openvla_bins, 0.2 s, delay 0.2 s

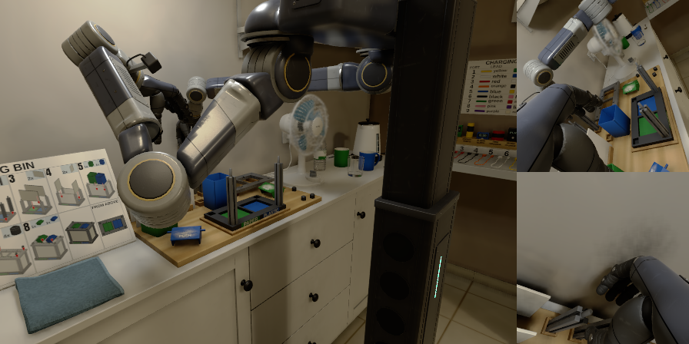R -272 -94 1165, 2 96 27, -55 -22 81, 42, tips 14 19 124, 21 75 125, 4 75 125, -12 76 121, -27 78 109. L -197 -104 729, 16 84 53, -43 54 -73, 96, tips 15 12 123, 21 -106 124, 4 -106 125, -13 -107 122, -28 -104 102. Base. Camera 449, -2 -96 -27

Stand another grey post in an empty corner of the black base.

128 140 132 128 128 128 112 128 128 128 128 128 128 128 128 128 128 128 128 128 128 128 128 128 128 128 128 128 255 128 128 128 128 128 128 128 128 128 128 128 128 128 128 128 128 128 128
